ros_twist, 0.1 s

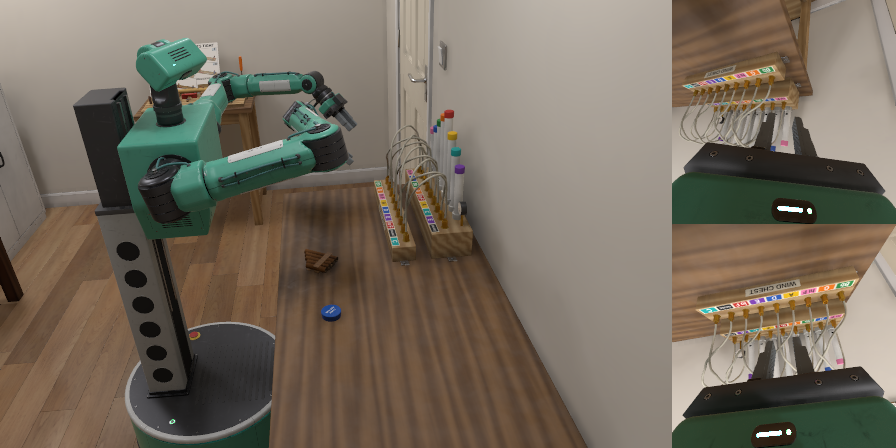R 540 138 233, 70 1 -72, -1 100 0, 26. L 572 433 235, 62 -35 -70, 50 87 0, 26. Base. Camera 455 -1505 921, 2 87 -49, 100 -5 -6

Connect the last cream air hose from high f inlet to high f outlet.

finished: true
